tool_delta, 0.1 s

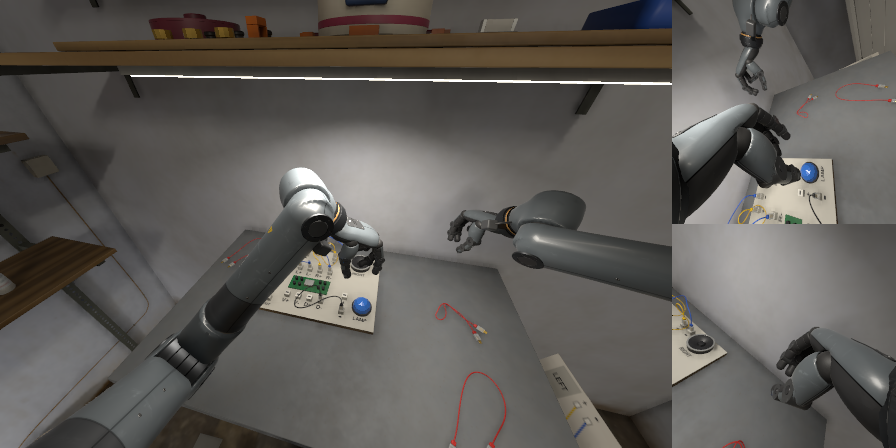R 323 389 452, -17 98 13, -1 -14 99, 23, tips 17 27 123, 25 67 124, 6 66 125, -13 40 66. L 53 367 339, 1 100 0, -95 1 -31, 33, tips 17 -17 125, 26 -79 127, 6 -55 115, -13 -40 66. Base. Head 0 36. Camera 1469, 0 59 81, 100 0 0

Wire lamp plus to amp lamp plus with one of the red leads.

R500500500t500500500i500500500m500500500r500500500 L500500500500500500535t500530497i503474496m500511466r500500500 B500500500
